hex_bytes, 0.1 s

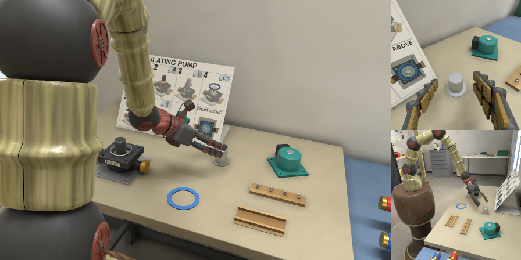R 75 534 864, 71 56 44, 53 0 -85, 75. Base. Camera 618, 2 49 87, 100 -4 0

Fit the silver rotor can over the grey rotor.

7E27F786E800800800806800800800
